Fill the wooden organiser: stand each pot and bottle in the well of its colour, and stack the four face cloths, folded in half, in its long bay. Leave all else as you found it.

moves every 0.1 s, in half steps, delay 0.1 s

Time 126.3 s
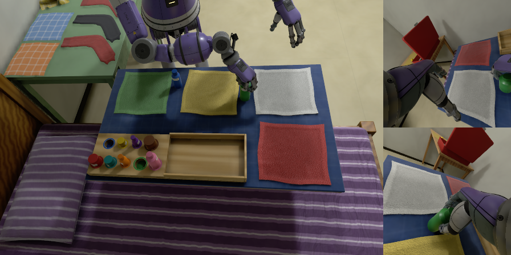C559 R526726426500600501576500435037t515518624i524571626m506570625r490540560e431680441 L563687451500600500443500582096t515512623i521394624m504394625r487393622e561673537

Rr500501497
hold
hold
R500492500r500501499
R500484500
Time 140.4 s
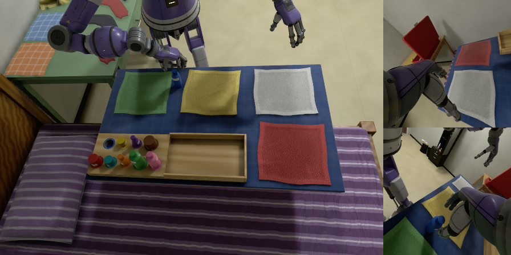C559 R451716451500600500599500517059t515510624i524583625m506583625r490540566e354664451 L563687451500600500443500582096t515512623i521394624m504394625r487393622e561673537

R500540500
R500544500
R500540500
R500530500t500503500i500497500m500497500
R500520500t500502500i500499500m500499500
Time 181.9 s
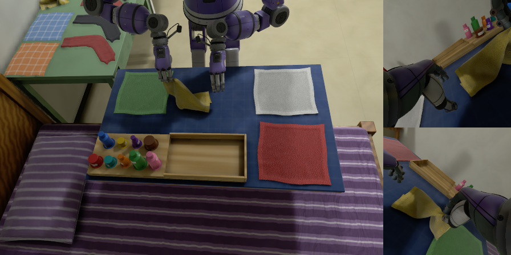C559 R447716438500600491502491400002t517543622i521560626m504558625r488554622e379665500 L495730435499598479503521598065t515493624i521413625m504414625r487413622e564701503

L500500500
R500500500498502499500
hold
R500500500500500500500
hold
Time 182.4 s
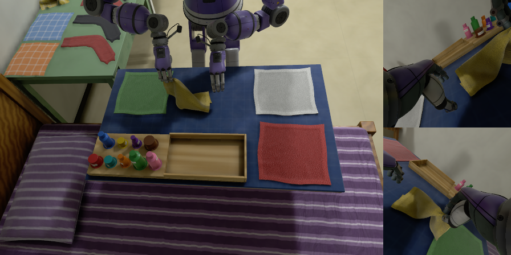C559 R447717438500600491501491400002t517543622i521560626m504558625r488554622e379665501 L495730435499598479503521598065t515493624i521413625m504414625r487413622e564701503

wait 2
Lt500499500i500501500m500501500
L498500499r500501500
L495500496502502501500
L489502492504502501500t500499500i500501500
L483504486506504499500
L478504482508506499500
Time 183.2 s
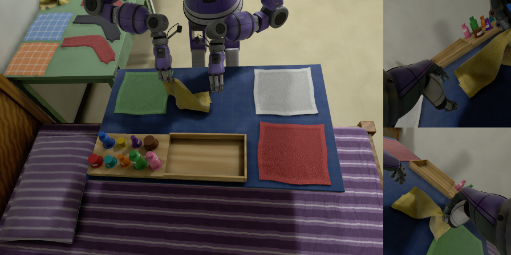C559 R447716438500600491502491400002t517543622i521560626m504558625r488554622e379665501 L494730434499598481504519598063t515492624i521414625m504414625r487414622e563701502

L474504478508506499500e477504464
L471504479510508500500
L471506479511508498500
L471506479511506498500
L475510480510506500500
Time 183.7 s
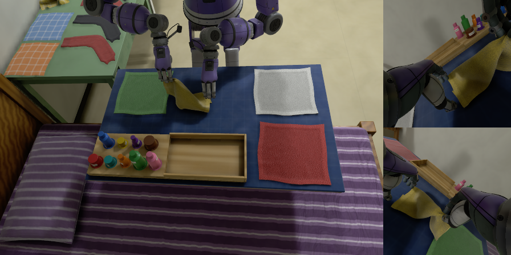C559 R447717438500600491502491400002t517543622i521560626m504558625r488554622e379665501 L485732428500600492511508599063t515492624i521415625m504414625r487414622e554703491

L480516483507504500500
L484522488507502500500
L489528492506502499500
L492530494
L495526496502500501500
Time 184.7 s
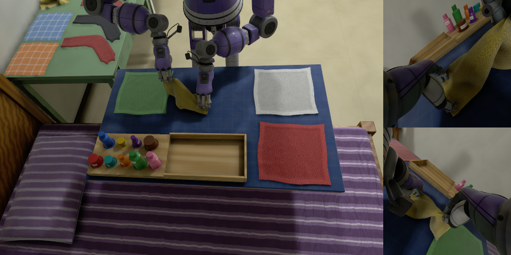C559 R447717438500600491502491400002t517543622i521560626m504558625r488554622e379665501 L481743425499600498514502599062t515492624i521415625m504415625r487414622e550703489

hold
hold
L500504500
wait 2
Lt501498500i500502500m500502500r500502500
Lt501494500i500503500r500507500
Lt501489500i500506500m500503500
Lt501486500i500507500m500504500
Lt501486499i500508500m500505500r500503500
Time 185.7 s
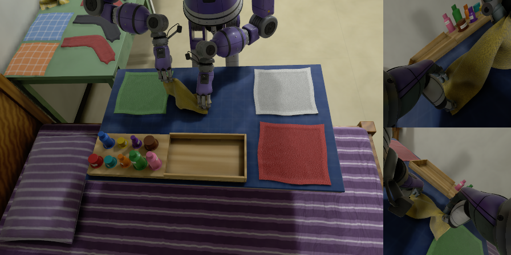C559 R447717438500600491502491400002t517543622i521560626m504558625r488554622e379665501 L481743425499600498514502599057t515489624i521418625m504416625r487419622e550703489

Li500507499m500506499r500504500
Lt500494499r500505500
Lt500499500i500501500m500503500r500502500
Lt500505501i500498501m500500501r500498500
Lt499508501i500496501r500496500
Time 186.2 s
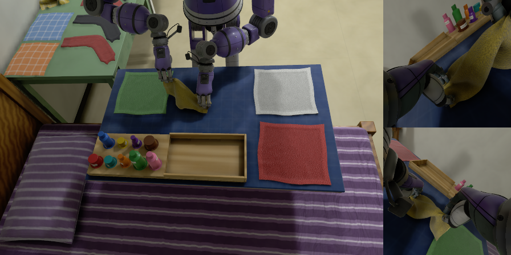C559 R447717438500600491502491400002t517543622i521560626m504558625r488554622e379665501 L481743425499600498514502599039t516477624i521425625m504422625r487425622e550703489

Lt499509500i500496500m500499500r500496500
Lt499508500i500496500m500499500
Lt500507500i500496500
hold
Lt500500501i500501500m500501500r500502500
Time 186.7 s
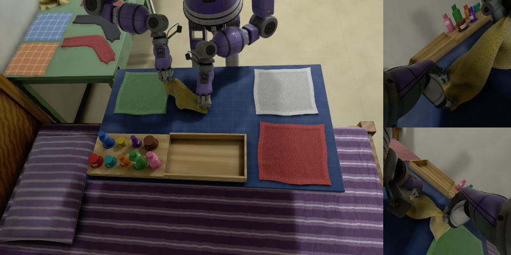C559 R447717438500600491502491400002t517543622i521560626m504558625r488554622e379665501 L481743425499600498514502599049t515485624i521421625m504421625r487420622e550703489

Lt500494500i500503500r500506500
Lt501488499i500506500m500502500
L502504501t501483497i500509499m500504499
Lt501482497i500510499m500506499r500503500
Lm500506500r500504500
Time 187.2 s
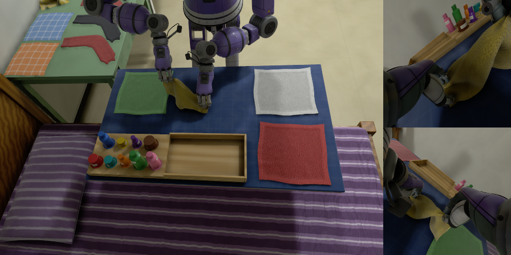C559 R447717438500600491502491400002t517543622i521560626m504558625r488554622e379665501 L481743425499600498514502599033t515473623i521428625m504424624r487426622e550703489

Lt500496499m500505500r500505500
Lt500501501m500504500r500505500
Lt500503501m500503500r500504500
Lt500504501i500501500r500501500
Lt499508502i500499501m500501501r500498500
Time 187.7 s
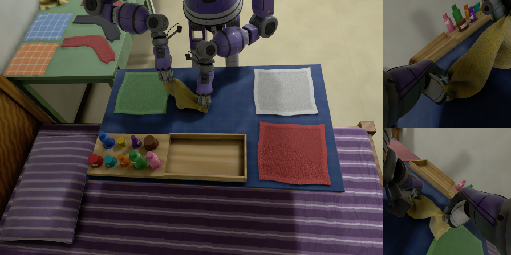C559 R447717438500600491502491400002t517543622i521560626m504558625r488554622e379665501 L481743425499600498514503599023t516468622i521432625m504429625r487433622e550703489

Lt500503501m500499500r500501500
Lt500497500i500502500m500501500
Lt501493499i500503499m500502499
Lt501492499i500504499m500503500r500501500
Lt501488497i499507498m500505499r500501500
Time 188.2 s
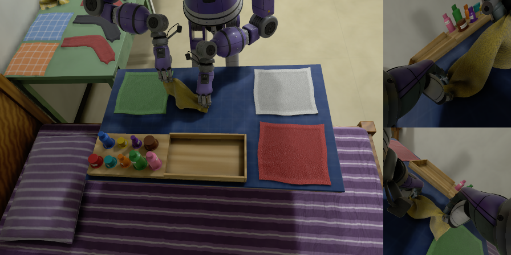C559 R447717438500600491502491400002t517543622i521560626m504558625r488554622e379665501 L481743425499600498514503599022t516468623i521433625m504429625r487434622e550703489

Lt501486496i499509498m500506499r500501500
Lt501483494i499512497m500507499r500502500
Lt502483493i500513497m500507499r500503500
Lt502483492i500513496m500507498r500503500
Lt502481492i500515496m500507498r500503500
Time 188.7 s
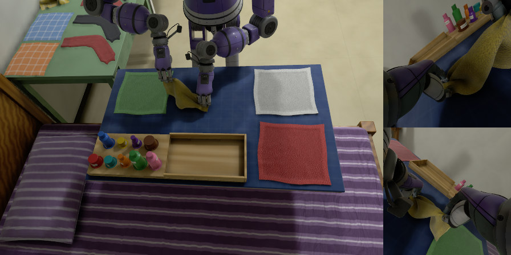C559 R447717438500600491502491400002t517543622i521560626m504558625r488554622e379665501 L481743425499600498514502599008t517459621i521437624m504435624r487437622e550703489

hold
Lt502480491i499515495m500507498r500502500
Lt502478490i499517494m500508498r500503500
Lt502478489
Lt502477489i500518494m501508497
Lm501508497
hold
Lt502476488m500509497r500501500
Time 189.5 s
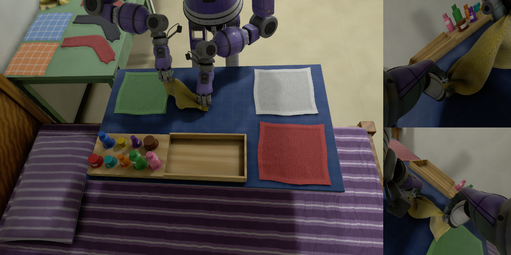C559 R447717438500600491502491400002t517543622i521560626m504558625r488554622e379665501 L481743425499600498514503599006t517459622i521438625m504438625r487442622e550703489

Li498518493
Lr500502500
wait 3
L502500501
R500498497 L503496500
R501496496 L504490501i500519493
R500494493 L506480499498500499500
R501492491498502499500 L508472499
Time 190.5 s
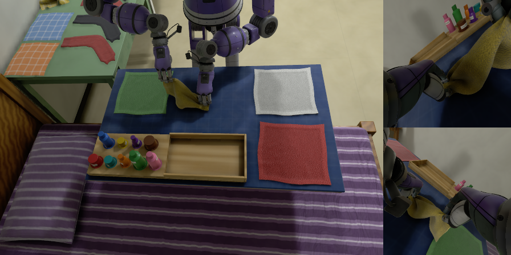C559 R447716437500600491502491400002t517543622i521560626m504558625r488554622e379665500 L482741425499600498514502599006t517459622i520438625m504438625r487443622e550703489

R500490490 L510468497497500500500t502475488e509496491
R500490490 L510464497e511496491
R501490488499502502500 L511466498497500500500e507498493
R501490488 L511466498m501509497
R503490490498500499500 L510464497497500500500
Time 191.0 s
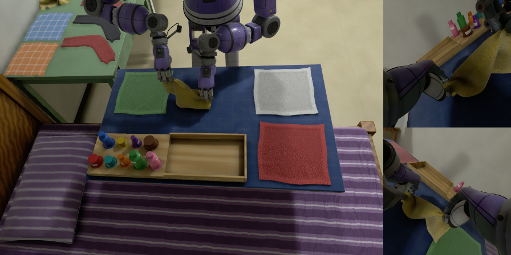C559 R448713434500599490500490401002t517543622i521560626m504558625r488554622e380666498 L484732425499600495514505599006t517459622i521438625m504438625r487443622e553702487

R501490488498500499500 L511466495496500499500
R500490490497502500500 L512466497
R500490490 L511466498497500500500
R501492488 L511468498497500500500t502475488
R501492488500502500500 L512468497497500500500
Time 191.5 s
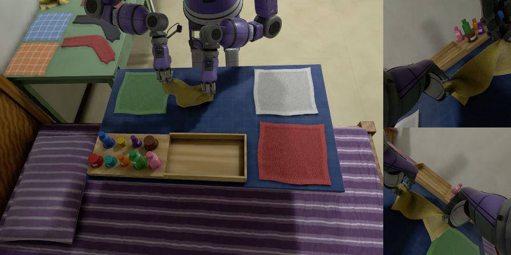C559 R448711432500599488499488401002t517543622i521560626m504558625r488554622e380666497 L487723424499600492514508599006t517459622i521438625m504438625r487443622e554702486

R501490488 L512466497497500500500i499520493r500501500
R501490488497502500500 L512466497497500500500
R501490488 L512466497497500500500e505496486
R501492491 L510468497497500500500t502474487i500520492m500510496r500502499e505496486
R501492491 L510470497e501496488
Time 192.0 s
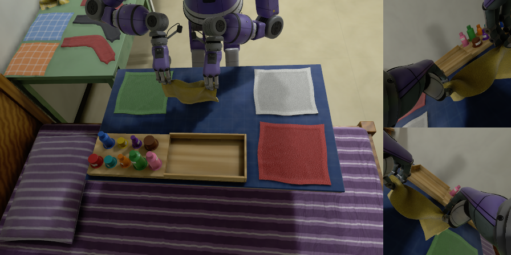C559 R448708428500599487498487401001t517543622i521560626m504558625r488554622e381667494 L490714423498599489514511598006t517459622i520438626m504438625r487443622e555701484

R500492490498502499500 L508476499498500499500e501498491
R500494493 L508478499
R501496496 L507482497497500500500
R501496496 L504486498
L503492500
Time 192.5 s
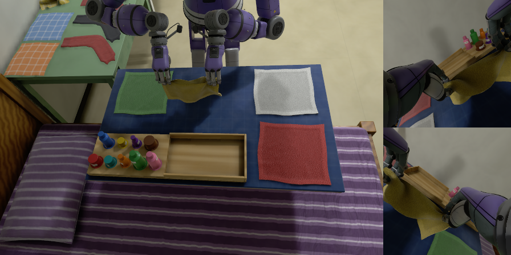C559 R448706426500599487497487401001t517543622i521560626m504558625r488554622e382667492 L493707422498599487514513598006t517459622i521438626m503438625r487444622e556700481

R500498497 L501494498
hold
hold
hold
hold
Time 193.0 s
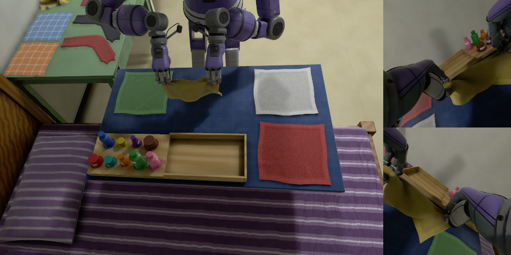C559 R448706426500599487497487401001t517543622i521560626m504558625r488554622e382667492 L493706422498599487514513598006t517459622i521438626m503438625r487444622e555700481

hold
hold
hold
hold
hold
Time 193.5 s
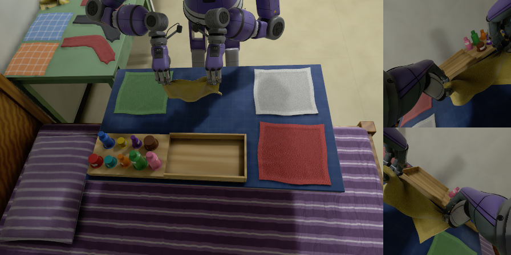C559 R448706426500599486497486401001t517543622i521560626m504558625r488554622e382667492 L493706422498599487514513598006t517459622i521438626m503438625r487444622e555700481

hold
hold
hold
hold
hold
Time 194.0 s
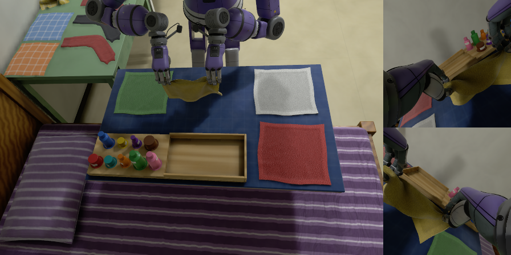C559 R448706426500599486497486401001t517543622i521560626m504558625r488554622e382667492 L493706422498599487514513598006t517459622i521438626m503438625r487444622e555700481

hold
hold
L496500502498502499500
L492500501498506499500
L490500500500508500500
L490500500502506501500
